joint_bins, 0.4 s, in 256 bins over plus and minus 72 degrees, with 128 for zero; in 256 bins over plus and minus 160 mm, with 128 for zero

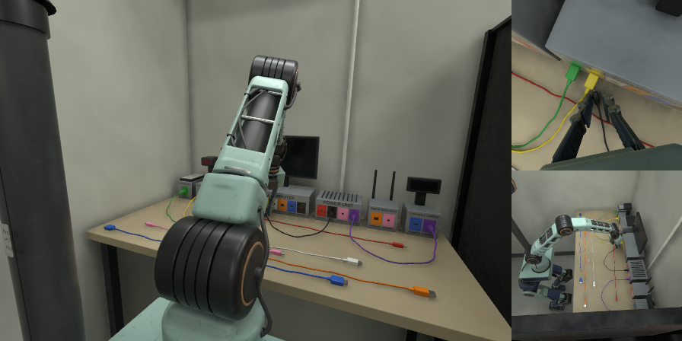R joints -2 40 15 82 -4 42 -23, 659 160 24, 25 17 -95, 61 -79 1, 22. Torso joints 263. Base. Camera -218 -155 363, 91 37 -19, 38 -92 2

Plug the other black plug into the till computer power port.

128 128 128 128 128 128 128 0 128 128 128 128
